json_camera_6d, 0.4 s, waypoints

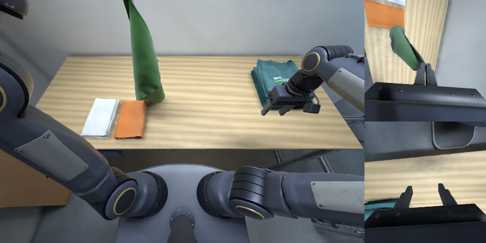R 350 -36 531, 0 50 87, -100 0 0, 60. L -148 -326 330, 0 1 100, -2 -100 1, 3. Base. Head 0 60. Camera 1496, 0 -50 -87
{"right": {"position": [0.350, -0.036, 0.531], "rotation": [-0.004, 0.868, -0.497, -1.000, -0.003, 0.004], "gripper": 0.060}, "left": {"position": [-0.148, -0.326, 0.330], "rotation": [-1.000, 0.021, 0.000, -0.021, -1.000, 0.012], "gripper": 0.003}, "base": [0.000, 0.000, 0.000], "head": [0.001, 1.051]}

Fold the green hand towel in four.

{"right": {"position": [0.350, -0.036, 0.532], "rotation": [0.005, 0.868, -0.496, -1.000, 0.006, 0.000], "gripper": 0.060}, "left": {"position": [-0.148, -0.317, 0.321], "rotation": [-1.000, 0.002, -0.001, -0.002, -1.000, 0.031], "gripper": 0.000}, "base": [0.000, 0.000, 0.000], "head": [0.001, 1.051]}
